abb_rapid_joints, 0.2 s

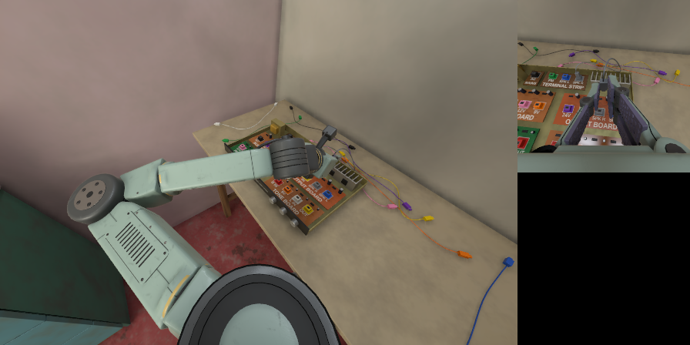R joints -60 87 76 146 118 58 -47, 627 -205 162, 56 -61 -56, -74 -68 -1, 12. Torso joints 619. Base. Camera 235 1 546, 67 0 -75, 0 -100 0
MoveAbsJ [-60.0,87.0,75.6,146.5,118.3,58.2,-47.5], vmax, fine, tool0;
g_MoveTo 11.9;
Set_torso [618.8];
Set_base [0.0,0.0,0.0];

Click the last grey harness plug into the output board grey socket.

MoveAbsJ [-67.6,80.1,84.7,146.7,122.4,48.8,-36.0], vmax, fine, tool0;
g_MoveTo 0.1;
Set_base [0.0,0.1,0.0];
